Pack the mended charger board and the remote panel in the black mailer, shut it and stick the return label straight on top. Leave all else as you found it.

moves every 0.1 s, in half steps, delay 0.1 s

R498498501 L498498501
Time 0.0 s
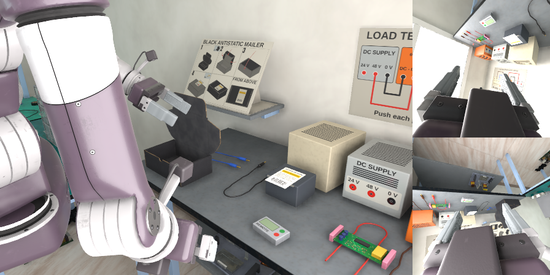C522 R485587352514573567404494528094e462478322 L482561440581553476526503597094e403470440

B503498502
B512493507
B524486514
B536479521
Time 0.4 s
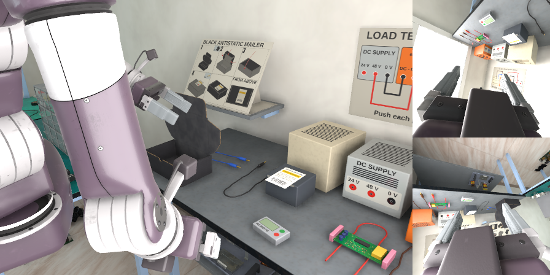C522 R490586354514573567404494526094e469478324 L484560441582553478524503597094e407470440

B545474526
B551470529
B554469531
B554469532
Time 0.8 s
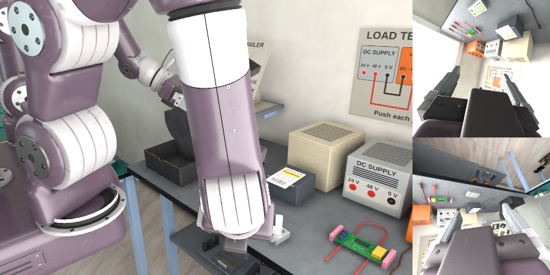C522 R517587364507573568402493518094e497478332 L505561450583553485516503599094e426470442

B551471530
B544475526
B535480520
B524486514
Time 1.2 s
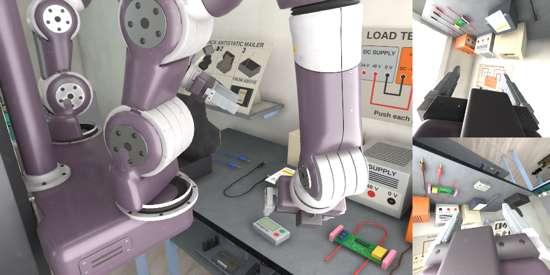C522 R541587375502573568401493510094e522478342 L521561461584553491508503600094e442470446

B512493507
L490496498
hold
hold
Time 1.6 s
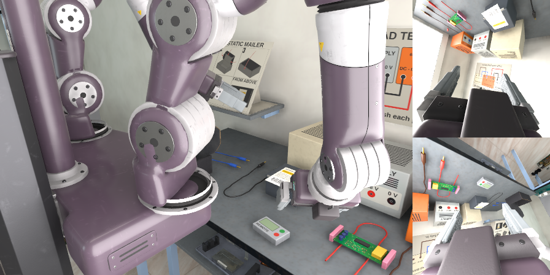C522 R543586377501573568401494509094e526478343 L522560462585553493507503600094e445470447

hold
hold
hold
hold
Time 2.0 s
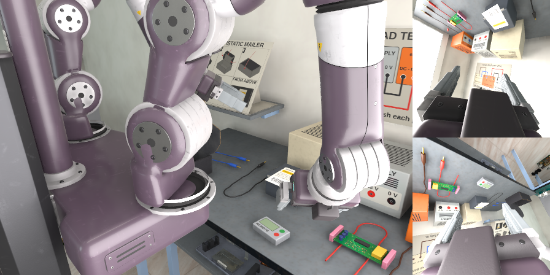C522 R543587377501573568401493509094e526478343 L523561462584553492507503600094e445470447

hold
R501506506488470492480 L502526480521524504500
R505514511477440486500 L509554461541548511500
R510518513471428482500 L513568455551558513500
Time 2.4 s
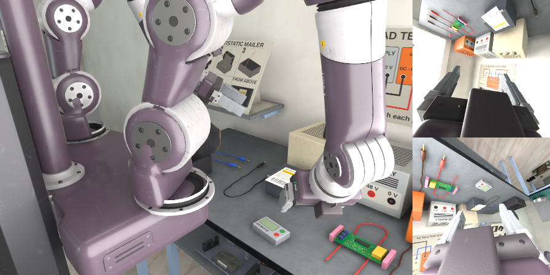C522 R543588378491579561401499488074e528478348 L524566458581558487524489597094e449472448

R512518512471428482500 L512568456551560513500
R511518511470428480500 L509566455551560513500
R510516509470430480500 L507564456551558513500
R513516510472430479500 L507564456551558513500
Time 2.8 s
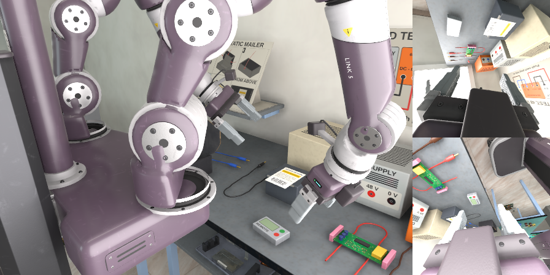C522 R546593380477591534421503439074e531477360 L527581448566572479564462567094e459478447

R517516510471430478500 L508564457551558513500
R520516511470430476500 L509564459549558514500
R520514511472430475500 L508562462549558512500
R523514512476430473500 L508562462550558511500
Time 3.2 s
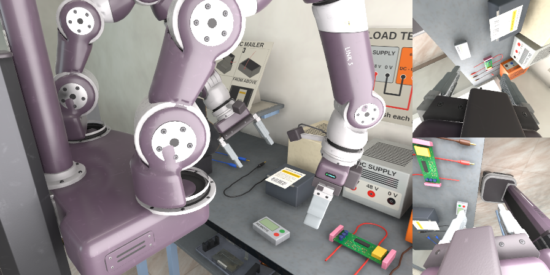C522 R551596382484599503463497407074e530478372 L530595440549585483587453516094e468485442

R523516514477428473500 L508562462550558511500
R528516519483428470500 L509560461551558513500
R533518525491428469500 L512560462551558513500
R535522535510432472500 L512560462550558511500
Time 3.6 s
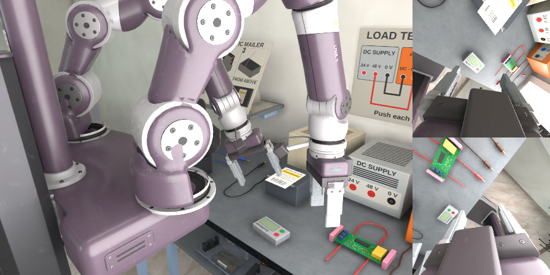C522 R558601386509599489514488402074e528480381 L532609432535594498586467461094e479494432

R534524544529434477500 L515560463550558511500
R535524546543438477500 L515558463550558511500
R536524548549440477500 L514554466548554510500
R535522550548442475500 L508532477530534504500
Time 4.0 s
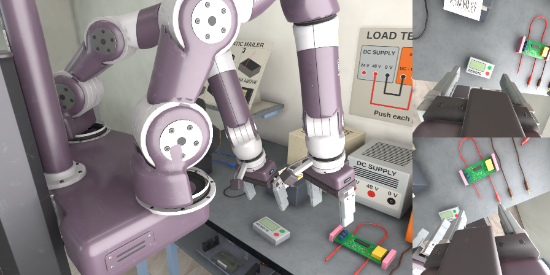C522 R565606397522595523557507418074e533486377 L535622424530594519562496422094e490505418

R535522550544440475500 L501510491
R532522549535434481500
R526524545527428486500
R522526536513424490500
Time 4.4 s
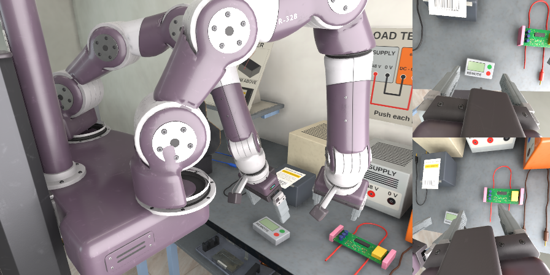C522 R572612408513582556589515458074e546498372 L536623423531593521558500418094e490506416

R521526528504422489500
R519524524494422487500
R517522525488424483500 L496498502
R517522523483426481500
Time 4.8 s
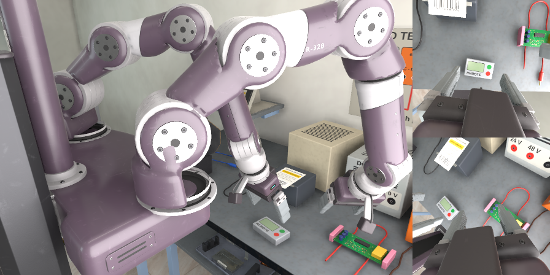C522 R576617414487583555599507514074e554508376 L536623423531593521558500418094e490506416

R518524521479426481500
R520524517475428478500
R520522516475434478500
R513512510483460486500
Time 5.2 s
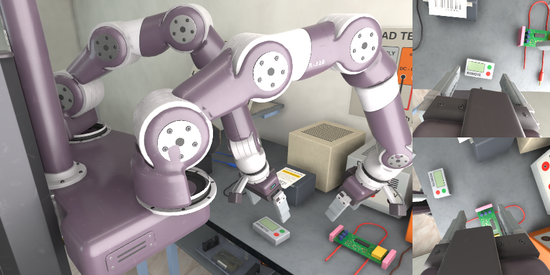C522 R581623418476592530579500562074e555515386 L536623423531593521558499418094e490506416

R503502503493486494500
hold
hold
hold
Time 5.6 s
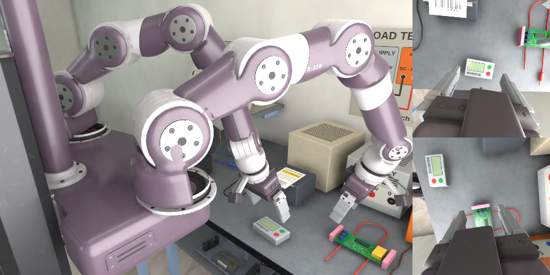C522 R582623419477594526575500567074e555516388 L536623423531593521558500418094e490506416

hold
R494496502 L496498502
hold
R496496500
hold
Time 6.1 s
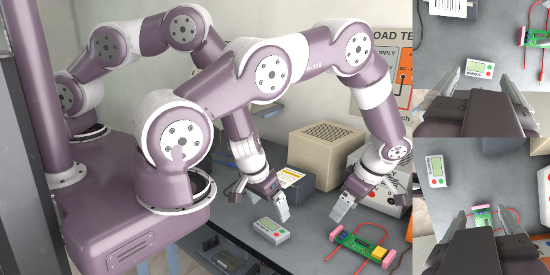C522 R581623419477594526575500566074e555515388 L536623424531593521558499419094e490506416

hold
R486532504 L503534507
R478564509 L508568514501502502500
R482570508499500498500 L508574514
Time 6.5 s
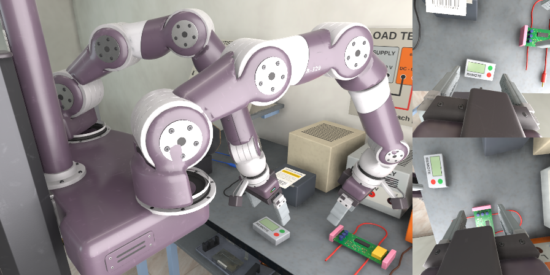C522 R579630420477594526575500566074e555520389 L537631425530593521558500418094e493513417

R490556507e503526507 L506558508e506560504
R492542501 L501544502
R496534500 L497534499
R500520500 L493534505503500501500
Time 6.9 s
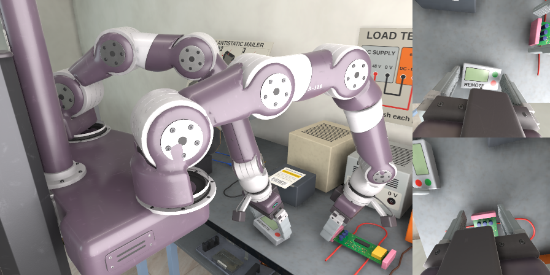C522 R578640420477594526575500567074e557528391 L539638424532593520557498418094e493521418

hold
hold
hold
hold
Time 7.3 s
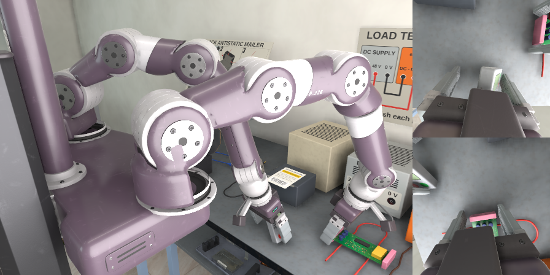C522 R578641421477594526575500566074e557529391 L539641425532593520557498418094e493524418

hold
R499498498
R499498498
hold
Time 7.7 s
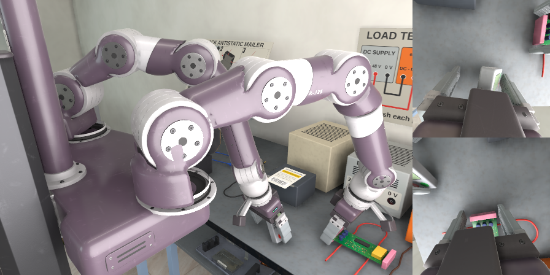C522 R578641420477594526575500566074e557529391 L539641426531593521557499418094e494524418

hold
L491504504
L491500504
L490498507
L492494506
L493492505
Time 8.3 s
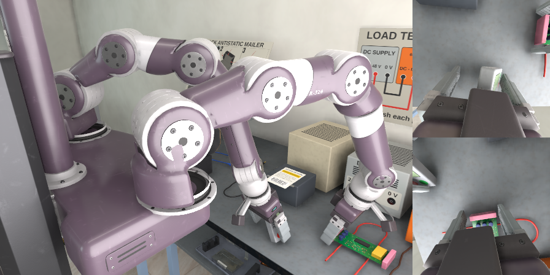C522 R578641420477594526575500566074e557529391 L538641426530593521557500418094e493523418

L493492505
L492492508
L492492508
L492492508
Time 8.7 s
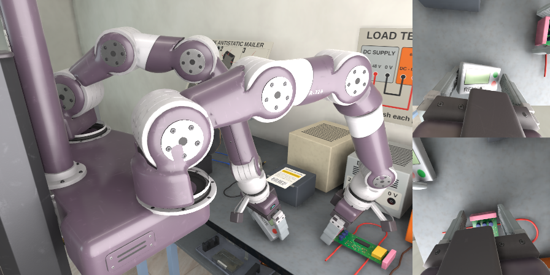C522 R578641420477594526575500566074e557529391 L537639428530593522557500418094e493521419

L492496508
L492496508
L494494507
L495490504
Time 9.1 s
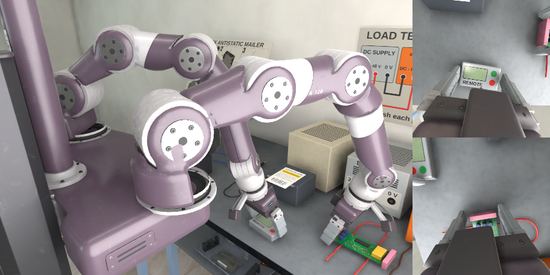C522 R578641420477594526575500566074e557529391 L536639429530593522557500418094e492520420

L496488502
hold
hold
hold
